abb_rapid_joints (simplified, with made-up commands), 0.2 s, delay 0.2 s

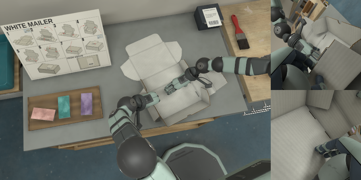R joints 99 8 31 72 -10 -30 -89, 524 -6 11, 2 5 -100, -2 100 5, 81, tips 14 -15 102, 17 85 105, 4 89 104, -11 90 102. L joints 128 19 -2 99 -37 -28 -87, 486 159 121, 9 -9 -99, -4 99 -9, 0, tips 14 -29 91, 16 -43 90, 5 -37 56, -8 -35 50. Torso joints 789. Base. Camera 307 310 1006, 28 -12 -95, -40 -92 -1
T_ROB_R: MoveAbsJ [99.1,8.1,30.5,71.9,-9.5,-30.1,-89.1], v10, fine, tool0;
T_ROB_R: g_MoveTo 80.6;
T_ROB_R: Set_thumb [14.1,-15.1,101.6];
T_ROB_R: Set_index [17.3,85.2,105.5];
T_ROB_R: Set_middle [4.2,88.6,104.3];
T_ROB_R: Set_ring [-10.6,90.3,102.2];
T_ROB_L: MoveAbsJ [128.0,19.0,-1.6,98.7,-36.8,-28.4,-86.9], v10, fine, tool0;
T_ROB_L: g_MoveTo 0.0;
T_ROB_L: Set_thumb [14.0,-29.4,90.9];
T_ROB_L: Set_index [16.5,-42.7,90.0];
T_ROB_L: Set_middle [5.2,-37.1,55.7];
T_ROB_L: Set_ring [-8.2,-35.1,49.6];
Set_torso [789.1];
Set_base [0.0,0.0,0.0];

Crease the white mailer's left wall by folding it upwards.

T_ROB_R: MoveAbsJ [97.3,7.2,30.1,70.0,-8.8,-30.7,-89.1], v50, fine, tool0;
T_ROB_R: g_MoveTo 74.5;
T_ROB_R: Set_thumb [13.1,-9.3,103.9];
T_ROB_R: Set_index [17.6,87.8,104.6];
T_ROB_R: Set_middle [3.7,88.3,105.1];
T_ROB_R: Set_ring [-10.7,90.0,102.5];
T_ROB_L: MoveAbsJ [131.3,7.6,2.1,100.3,-29.3,-24.7,-79.7], v300, fine, tool0;
T_ROB_L: Set_thumb [14.5,-30.3,90.3];
T_ROB_L: Set_index [17.2,-41.3,89.7];
T_ROB_L: Set_middle [5.2,-37.1,55.6];
T_ROB_L: Set_ring [-8.2,-35.1,49.4];
Set_torso [788.0];
